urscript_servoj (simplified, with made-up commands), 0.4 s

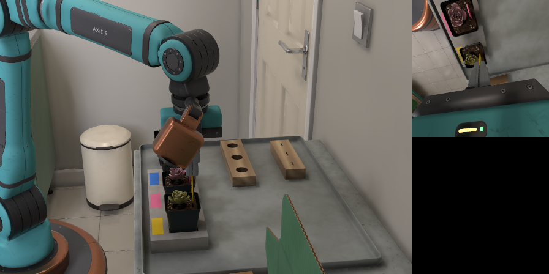R joints 48 7 90 0 83 46, 511 -492 159, 0 0 -100, 100 -6 0, 1. Camera 395 -1440 651, 14 90 -41, 99 -15 -1
servoj([0.8308, 0.1155, 1.5739, 0.0012, 1.4475, 0.7997])
rq_move(254)

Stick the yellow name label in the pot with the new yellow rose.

servoj([0.8303, 0.1167, 1.5950, 0.0013, 1.4256, 0.8003])
rq_move(255)
